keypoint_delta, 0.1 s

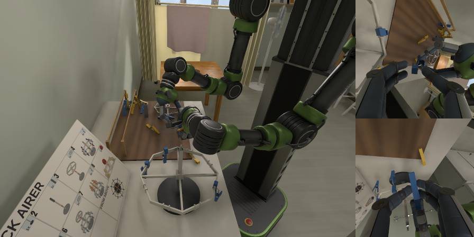R 4 491 650, 32 80 -51, 92 -14 35, 5, tips 0 -12 145, 12 11 147, -12 10 146. L 25 464 596, -24 73 64, -22 -68 70, 27, tips 0 23 145, 12 -22 147, -12 -22 146. Base. Camera 662, 2 58 81, 100 -3 0

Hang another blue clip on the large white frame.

R500500500505499502496500498t500507497i500491497m500496499 L500501501502502496500496503t500499500i500502500m500501500 B500500500
